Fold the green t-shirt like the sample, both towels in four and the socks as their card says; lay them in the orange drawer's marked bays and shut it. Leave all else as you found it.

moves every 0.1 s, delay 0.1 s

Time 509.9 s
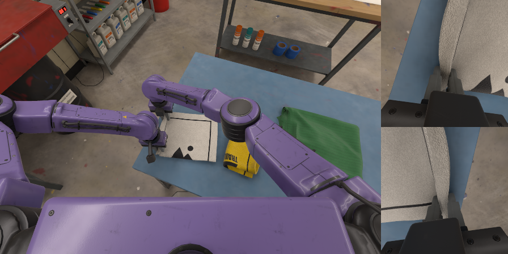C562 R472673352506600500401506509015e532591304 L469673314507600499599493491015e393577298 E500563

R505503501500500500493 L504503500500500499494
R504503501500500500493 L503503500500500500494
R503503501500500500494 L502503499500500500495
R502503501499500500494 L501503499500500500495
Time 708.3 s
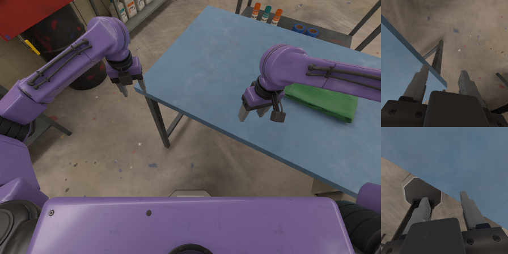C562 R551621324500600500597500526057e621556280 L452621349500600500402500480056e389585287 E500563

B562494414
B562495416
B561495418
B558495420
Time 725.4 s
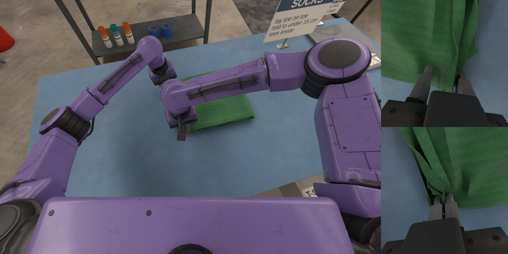C562 R496645324510599504596490526009e569559313 L481645373522597506406522473044e418600304 E500563

L505503503500500500495
L505503503
L504503502500500500496
L504503502
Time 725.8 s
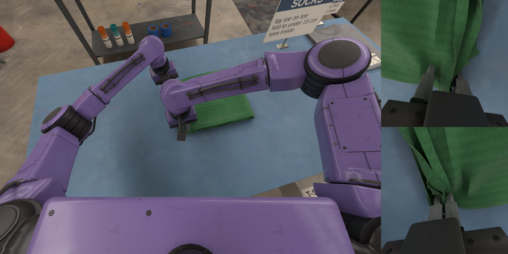C562 R496645324510599503596490526009e568559313 L482646373521598506406522473036e419600305 E500563

L503503502500500500495
L503503502500501501500
L503502502499500502495e507502501
L503502501499500503500
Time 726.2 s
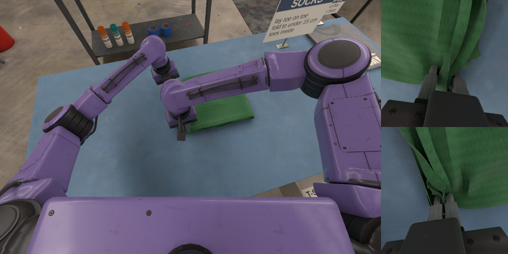C562 R496645324509599503596490526009e568559313 L483646374521598506406522473028e420600305 E500563

L503503501499500503494
L503502501
L503503502499500503495
L503503502
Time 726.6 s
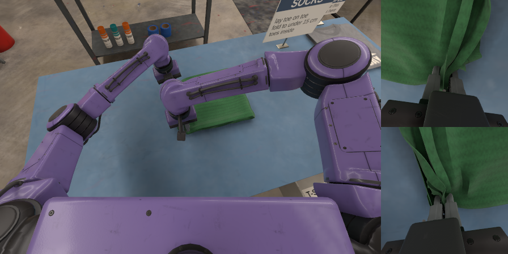C562 R496645324509599503596490526009e568559313 L484646374518598505405519474019e422600306 E500563

L503503502499500503500
hold
L502503501
hold
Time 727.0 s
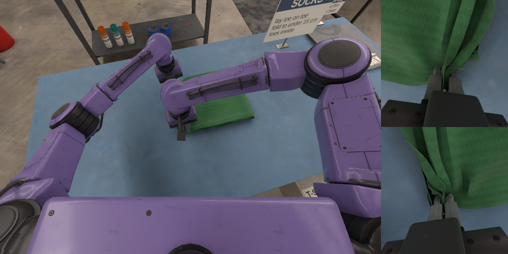C562 R496645324509599503596490526009e568559313 L485645374516599504405516473015e424599307 E500563

L501503501500500500492
L500503501500500500492
L500503500500500500494
hold
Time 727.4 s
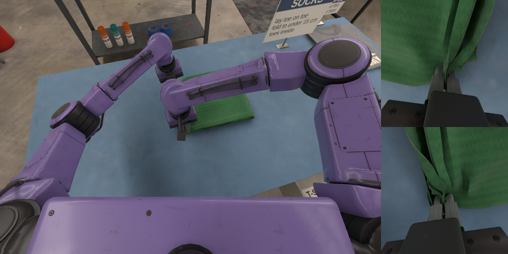C562 R496645324510599503596490526008e568559313 L485645374516599505405516474009e424599307 E500563

hold
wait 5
R502495501e502501500 L499497501
R503487502 L500489501
R504480502 L500482501
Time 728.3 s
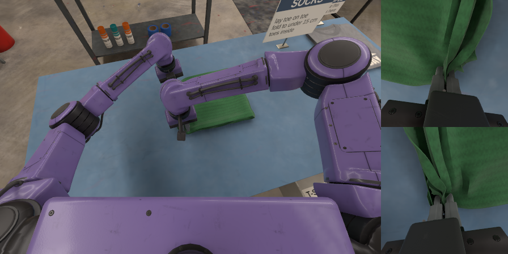C562 R496645324510599503596490526008e569559313 L485645374516599505405516474007e424599307 E500563

R504477501 L500478500
R504476500 L499475500e500491504
R503477500 L500476499
R503484501 L500484500
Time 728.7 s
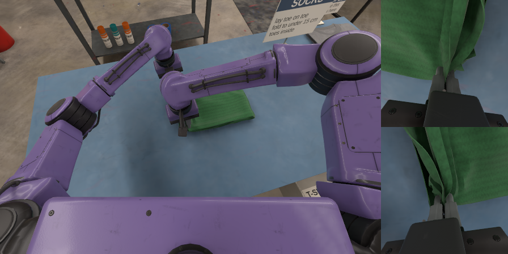C562 R498637324509600503596490526008e571555312 L485638374515599505405516473007e423595308 E500563

L500492500
hold
hold
L500500500
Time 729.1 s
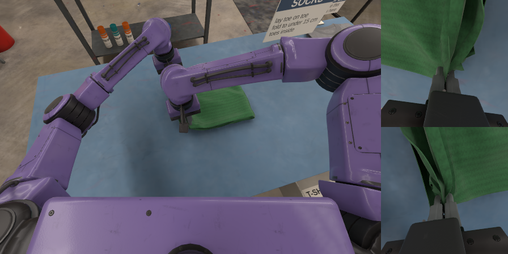C562 R498633324510600503596490526008e572552311 L485633374515599505405516473007e423594308 E500563

hold
hold
hold
R500501499
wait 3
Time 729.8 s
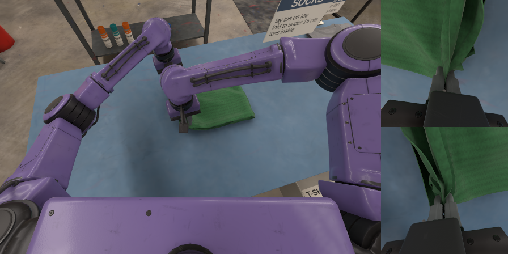C562 R498634324510599503596490526008e572552311 L485634374515599505405516473007e423594308 E500563

hold
R504489501e504498499 L504490501500500501500
R508479502500499499500 L508479502
R512470503 L511470503499500502500
R513469503 L512469503e515482508
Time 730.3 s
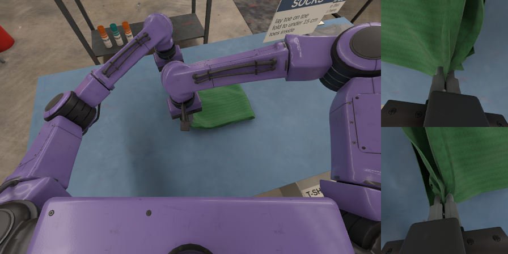C562 R500630324510599503596489527008e574551310 L487630374515599504405515473007e425592309 E500563

R513469503500500499500 L512469504499500502500e517482507
R513469504 L512469504e517482507
R513469504 L512469504500500502500
R513469503500500499500e512486491 L512469503
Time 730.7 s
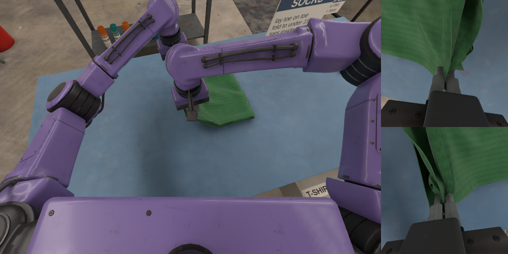C562 R505619326511599503596489527008e578545307 L491619376513599503405513473007e430585312 E500563

R515469501500499499500e515487490 L512469501500499502500
R517469499500498500500e518488489 L513468498500498501500
R518468498500497501500e520487487 L513468497499497501500
R518468498499497501500e521488487 L513467496499497502500
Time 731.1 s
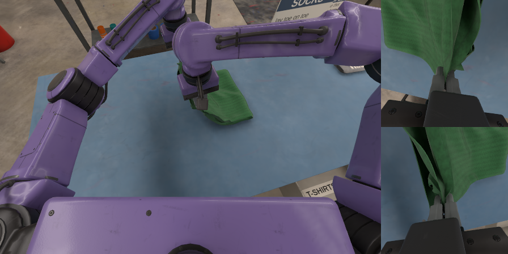C562 R510608326511599504595489528008e583540304 L495608376511599503405511472007e435577314 E500563

R519468498499497501500e520489486 L513468496499497502500
R519468498499497501500e519490486 L513468496500497502500
R519468498499497501500e519490485 L513468496500496501500
R518470498499497501500e517492486 L512469496500496501500
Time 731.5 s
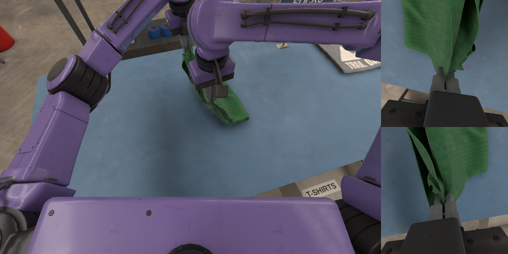C562 R516596325508600503594491532008e591536299 L500597375508600503406509468007e441569314 E500563

R512479498 L509478497
R506489499 L505489498500499501500
hold
hold
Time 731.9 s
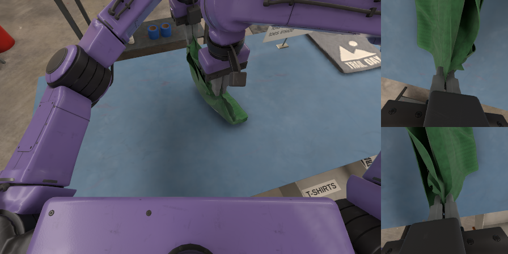C562 R520590325507600503594492534008e595534295 L503589374507600503407508465007e445563314 E500563

hold
L500500500
hold
hold
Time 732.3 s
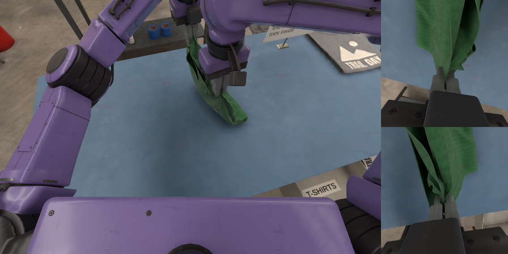C562 R521590325508600503594492534008e595534295 L503590374507600503407508465007e446563314 E500563

R500499499
hold
hold
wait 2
R503490498500496501500 L497490495499496500500
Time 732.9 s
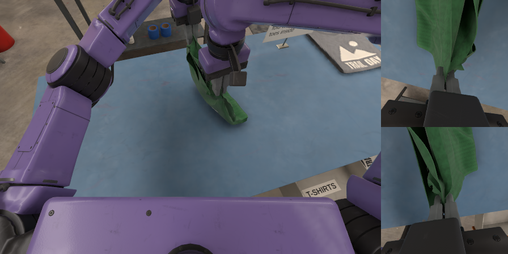C562 R521589325508600503594492534008e595534295 L503590374507600503406508465007e446563314 E500563

R506481497499492501500 L495480491499493501500
R509473496499489502500 L493472487499490502500
R510471495499489502500 L493471485499489502500
R511471495499489502500e510497491 L493471485499489502500
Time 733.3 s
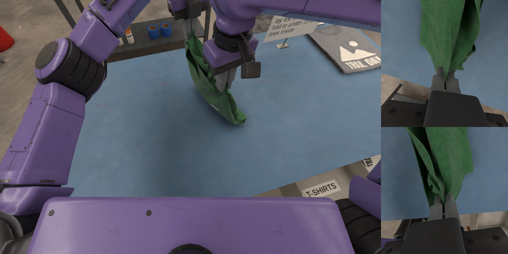C562 R523583324506600503590494543008e597533293 L501583371506600503410506458007e444560313 E500563

R510471496499489501500e509497491 L492471487499489502500
R510472496499489501500e507497492 L492471487499489502500
R509473496499489501500 L491473487499488502500
R508478498499488501500 L489478485499487501500
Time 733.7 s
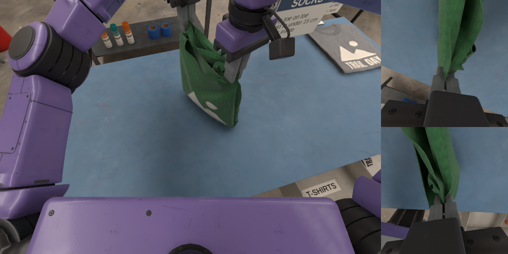C562 R526573322503600502584496554008e601532289 L498573366503600502416504446007e441552312 E500563

R505485500499486501500 L487485483498486501500
R503491503499485500500 L485491483498485501500
R502493505499484500500 L484493484498485501500
R502494505499484500500 L484493484499485501500
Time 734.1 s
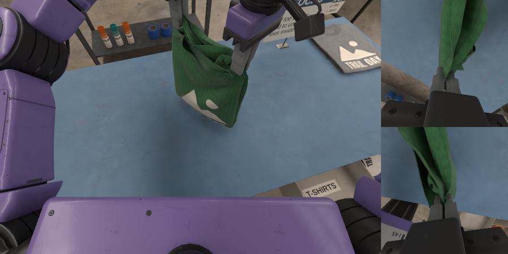C562 R528568323502600502574498568008e602531288 L494568361502600502427502432007e435545310 E500563

R502493504499484500500 L485492483499484500500
R502493503499485500500e500506505 L485492482499484501500
R502492503500485501500 L485492482499484501500
R502493504500485501500 L484493483499485501500
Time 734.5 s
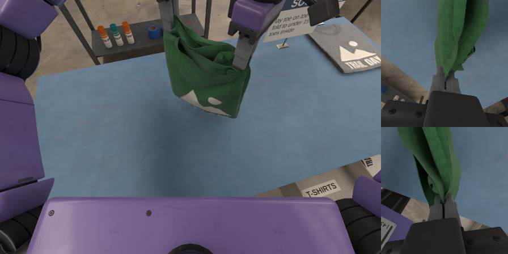C562 R529565324501600501559499581008e602532289 L489565355501600501441501419007e427541307 E500563

R503493504499485501500 L484493483499485500500
R501495505499485500500 L486495482499485500500
R498498505500484500500 L488497481499485500500
R497499506500484499500 L490499480499485500500
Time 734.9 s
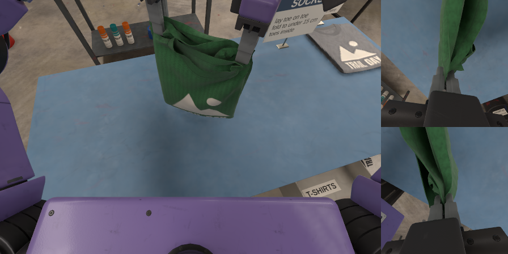C562 R530563326500600500544500590008e602534290 L483564349500600501457501410007e419537303 E500563

R497500507500484500500 L490499480499484500500
R497500507500485500500e495508509 L491499480499484500500
R497500507501485500500 L491500480499484500500
R497499507501485500500 L491500480500485501500e485495489
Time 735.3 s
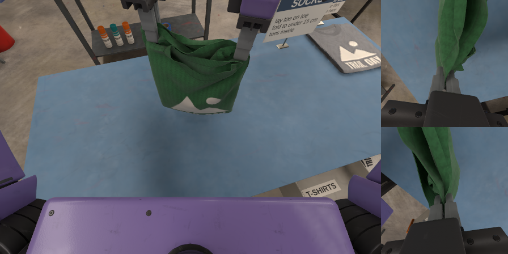C562 R528563328500600500525500597008e600536293 L480563342500600500475500403007e413533299 E500563

R497500507500485500500 L490499480500485500500
R496500506500484500500 L490499480500485500500
R496500506500485500500 L490499482499485500500
R497499504500490500500 L494500487499490500500
